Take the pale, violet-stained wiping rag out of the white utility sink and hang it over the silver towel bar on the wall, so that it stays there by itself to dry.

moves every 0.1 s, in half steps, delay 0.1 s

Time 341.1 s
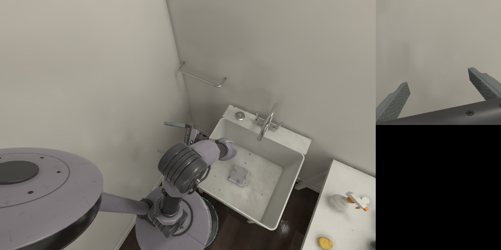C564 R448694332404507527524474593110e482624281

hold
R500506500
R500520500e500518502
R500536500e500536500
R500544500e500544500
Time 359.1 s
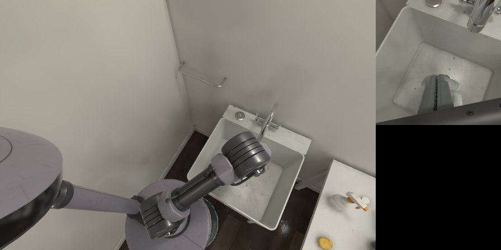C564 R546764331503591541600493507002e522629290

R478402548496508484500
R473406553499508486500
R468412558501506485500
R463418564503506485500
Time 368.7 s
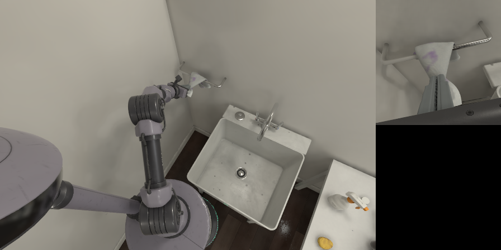C564 R472740429538568563586499449002e451634331

R517554529
R520548532
R520546534
R520544534
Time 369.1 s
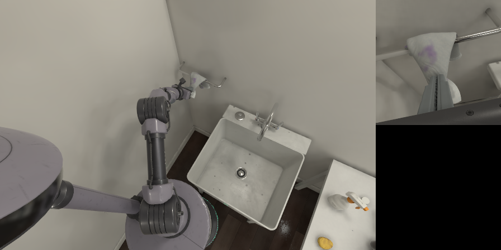C564 R475752435538569562586499449002e452646337

R519540531
R516534525
R511524520
R507516515
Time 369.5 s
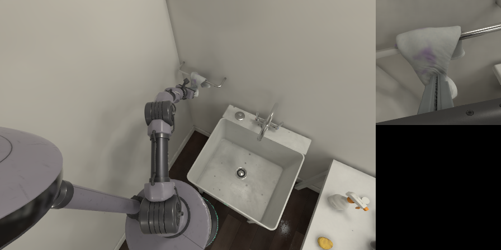C564 R479761441538569562586499449002e455658340

R506508509
hold
R500500500
hold
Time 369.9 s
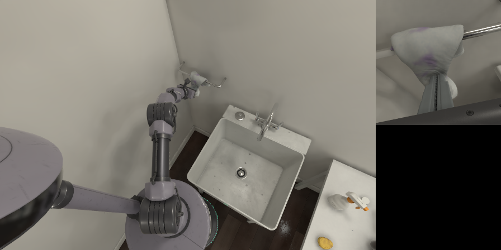C564 R480763442537568563586500449002e455662341

hold
hold
hold
hold
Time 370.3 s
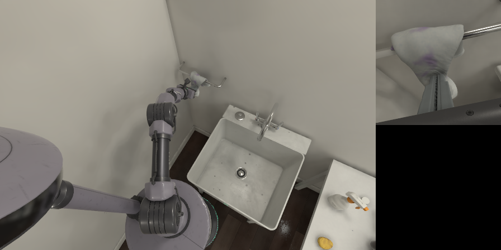C564 R480763442537568563586500449002e455662341

hold
hold
hold
R500500500500500500538
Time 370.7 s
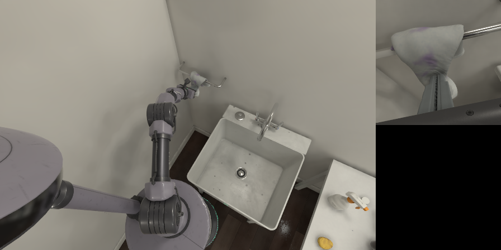C564 R480763442538568563586500449002e455662341

hold
hold
hold
hold
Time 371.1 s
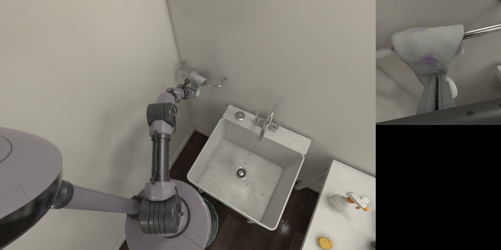C564 R480763442537568563586500449015e455662341

hold
hold
hold
R500498498500500500503
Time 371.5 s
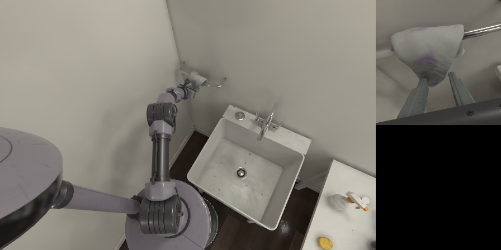C564 R480763442537568563586500449040e455662341

R495496487
R490492474500500500508
R485484458
R481482445500502500513
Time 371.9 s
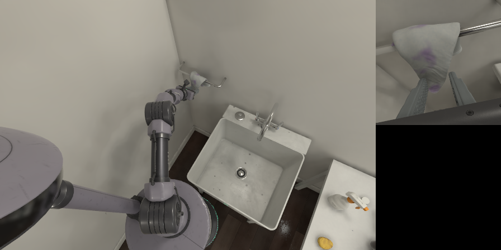C564 R478761438537568563586500449048e455658340

R479478433
R476478430500500500504
R478480437
R482484447
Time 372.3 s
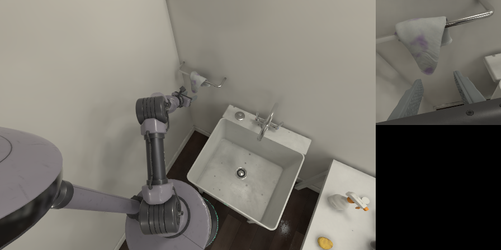C564 R474756424537568563586500449058e452645337

R487488460
R492492473
R497496486
R499500496498500500503
